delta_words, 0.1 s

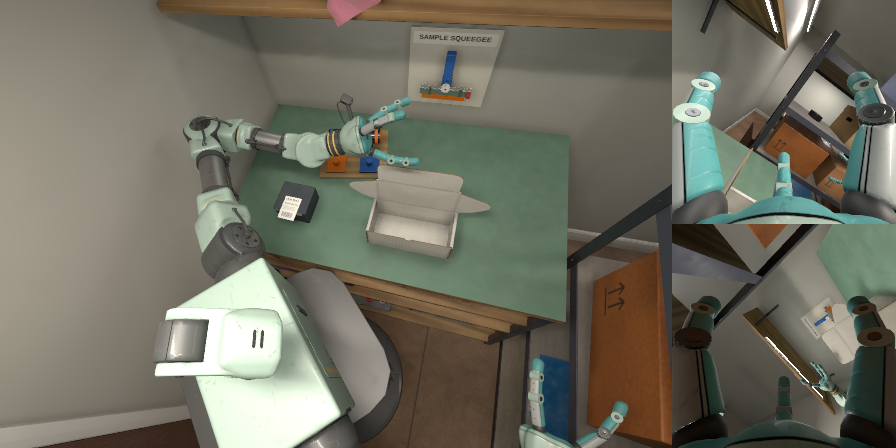R 309 737 -10, 47 6 88, -84 34 42, 142, tips 0 -82 147, 71 41 147, -71 41 147. L 66 588 506, 97 -24 -3, -23 -89 -39, 142, tips 0 82 147, 71 -41 147, -71 -41 147. Base. Camera 1040, -14 89 43, 99 15 0

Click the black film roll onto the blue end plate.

R right 0i500500500m500500500 L right 0 tipaway 0 B500500500
